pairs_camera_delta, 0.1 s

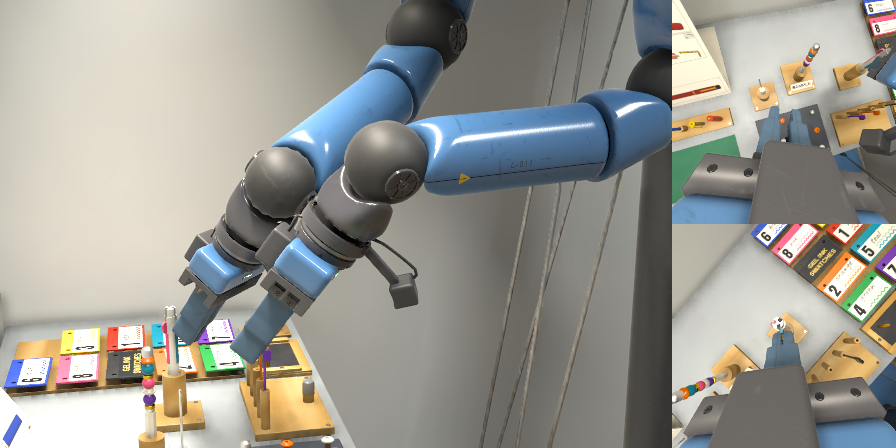R -169 120 1209, -50 74 46, 46 -22 86, 2. L -81 114 1011, -57 76 33, 23 -24 94, 14. Base. Camera 531, 0 -97 -24

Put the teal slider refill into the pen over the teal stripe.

R: position x=+0 y=+1 z=+1 rotation rx=-0.3 ry=+1.2 rz=-0.2 grip=+12 | L: position x=+0 y=+0 z=+1
